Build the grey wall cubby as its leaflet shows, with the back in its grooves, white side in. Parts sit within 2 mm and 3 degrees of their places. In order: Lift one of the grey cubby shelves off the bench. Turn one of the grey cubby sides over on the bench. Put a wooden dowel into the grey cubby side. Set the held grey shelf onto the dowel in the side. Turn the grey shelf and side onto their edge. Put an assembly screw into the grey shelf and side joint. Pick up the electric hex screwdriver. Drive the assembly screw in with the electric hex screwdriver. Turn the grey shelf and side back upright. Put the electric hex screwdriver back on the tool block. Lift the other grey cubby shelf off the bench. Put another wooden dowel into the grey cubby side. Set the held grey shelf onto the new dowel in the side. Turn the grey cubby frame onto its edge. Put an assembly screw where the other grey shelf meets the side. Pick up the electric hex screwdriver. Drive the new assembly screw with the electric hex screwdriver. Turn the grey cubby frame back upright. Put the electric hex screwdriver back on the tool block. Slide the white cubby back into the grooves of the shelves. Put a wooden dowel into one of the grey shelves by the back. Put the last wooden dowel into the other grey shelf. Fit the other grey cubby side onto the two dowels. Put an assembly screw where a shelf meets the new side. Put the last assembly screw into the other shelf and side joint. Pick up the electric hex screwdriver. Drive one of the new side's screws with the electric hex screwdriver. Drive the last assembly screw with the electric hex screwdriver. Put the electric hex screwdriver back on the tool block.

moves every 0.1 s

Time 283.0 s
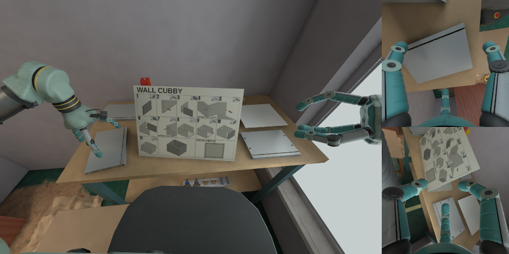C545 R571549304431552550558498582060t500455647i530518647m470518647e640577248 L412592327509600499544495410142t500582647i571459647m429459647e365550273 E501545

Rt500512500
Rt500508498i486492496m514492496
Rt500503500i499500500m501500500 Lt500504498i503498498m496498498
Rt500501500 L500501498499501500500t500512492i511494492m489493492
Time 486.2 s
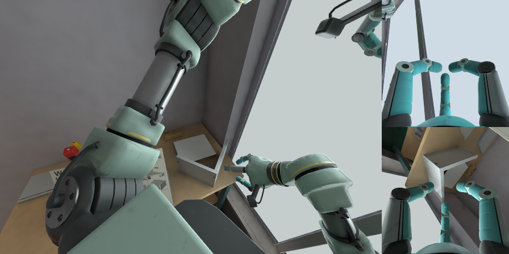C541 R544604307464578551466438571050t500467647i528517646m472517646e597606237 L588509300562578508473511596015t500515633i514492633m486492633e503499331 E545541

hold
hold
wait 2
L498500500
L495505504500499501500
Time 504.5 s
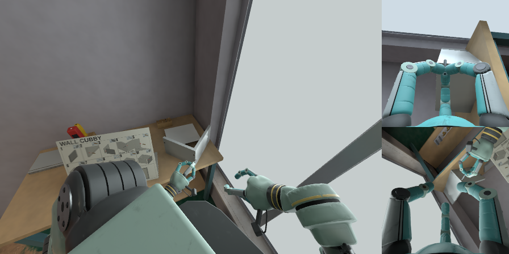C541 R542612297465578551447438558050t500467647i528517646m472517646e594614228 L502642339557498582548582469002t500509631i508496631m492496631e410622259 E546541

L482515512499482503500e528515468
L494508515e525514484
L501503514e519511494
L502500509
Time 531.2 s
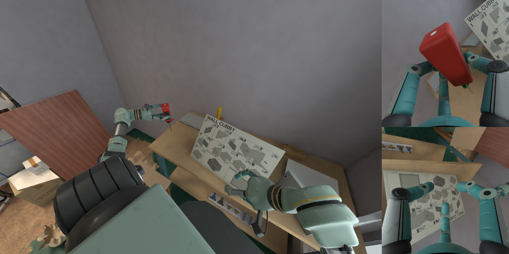C541 R542612297465578551447438558050t500467647i528517646m472517646e595614227 L465608408593513533533500406025t500545646i508494641m499494644e422609319 E546541

B494473557
Li466522459m531532460 B495479545
B497486533
Lm531531461 B498492518
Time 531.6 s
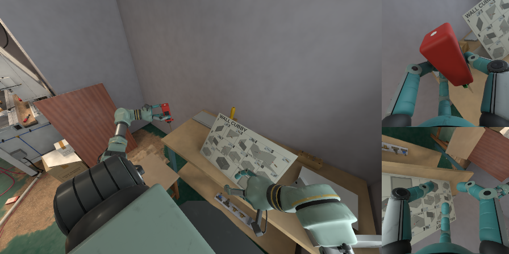C541 R542612297465578551447438558050t500467647i528517646m472517646e594614228 L465607408593513533533500406025t500546646i508494641m498495644e421609320 E546541

hold
hold
hold
Lt500449474i467523459m530531462
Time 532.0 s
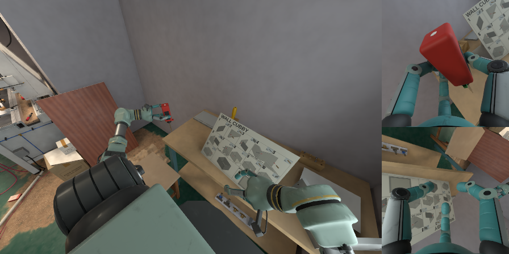C541 R542612296465578551447438558050t500467647i528517646m472517646e594614227 L465608408593513533533500406025t500546646i508494641m498495644e422609319 E546541

hold
hold
hold
hold
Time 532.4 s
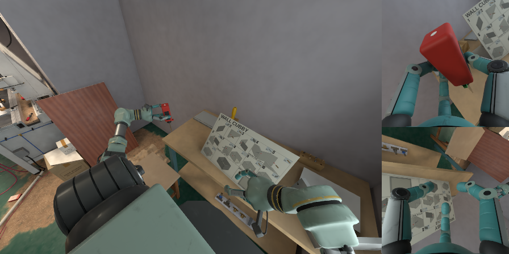C541 R542612296465578551447438558050t500467647i528517646m472517646e594614227 L465608408593513533533500406025t500546646i508494641m498495644e421610319 E546541

hold
Li467524458m530531463
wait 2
E497500
Lm530530464 E482500
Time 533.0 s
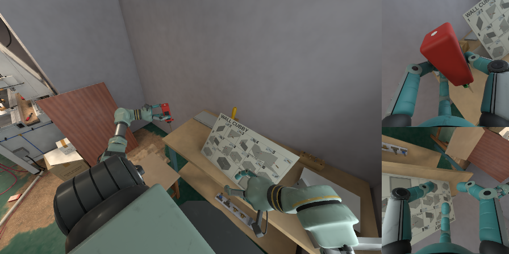C541 R542612296465578551447438558050t500467647i528517646m472517646e594614227 L465608408593513533533500406024t500546646i508495641m498495644e421609319 E546541

E455500
E421500
E387500
E361500
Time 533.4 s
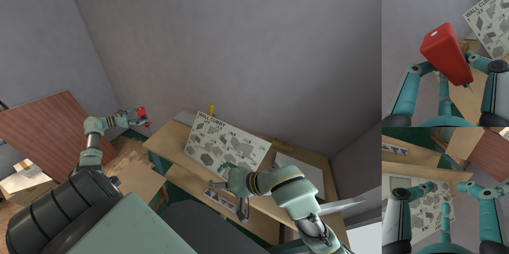C541 R523612304454578541434438543050t500467647i528517646m472517646e591614250 L422608393583513555555500417024t500546646i508495641m498495645e401609297 E532541

E344500
Li469524457m528530465 E339499
E347499
Li470524457m527529466 E366499
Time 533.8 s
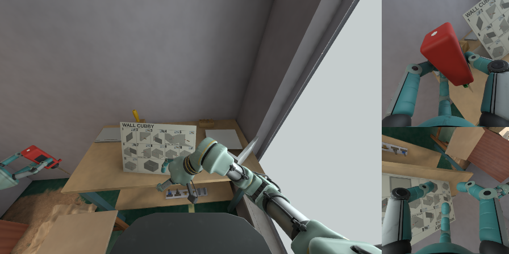C541 R472612302438578506421438496050t500467647i528517646m472517646e559614298 L337608314534513593594500465024t500547646i508495640m498496645e378610224 E496541

E396500
Li471524457m526529466 E433500
Lm525528467
Li472524458
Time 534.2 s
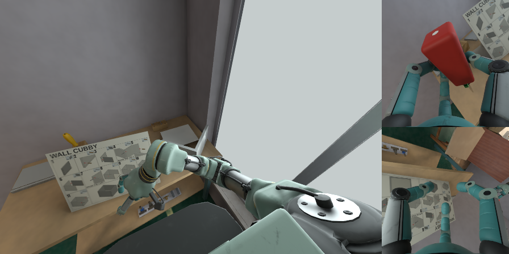C541 R447612287440578484428438469050t500467647i528517646m472517646e530614314 L317608251499513599600500501024t500548646i508496640m498497644e386610181 E475541

Li473523458m524527469
Lm523526470
Li474523459
Lm522525471
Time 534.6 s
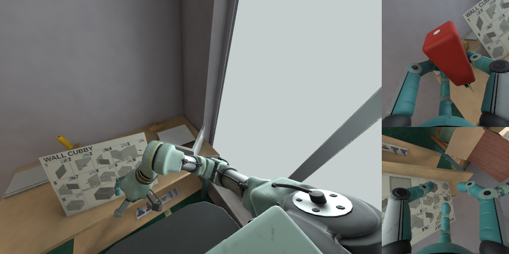C541 R446612286440578483428438468050t500467647i528517646m472517646e528614314 L316608248498513599600500502024t500549646i508497639m499498643e387610179 E474541

Li473522459m523525471
R505499505501500501500 Li472522460m524525472
R509498513502500502500
R517498528504501505500 Li471523460m525524472
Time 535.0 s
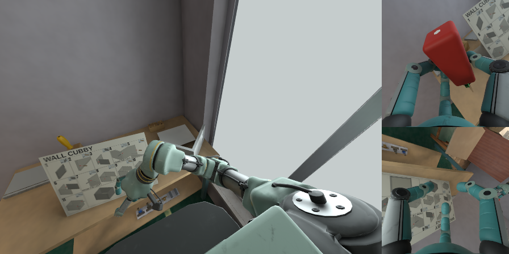C541 R446612287440578483429438467050t500467647i528517646m472517646e529615315 L316608248498513599600500502024t500549646i508498639m499498643e387610179 E474541

R524498543507501507500e536511497
R530499556509501509500e544514494 Li470523460m526524472
R533499563510501509500e546515491
R534500567511502509500
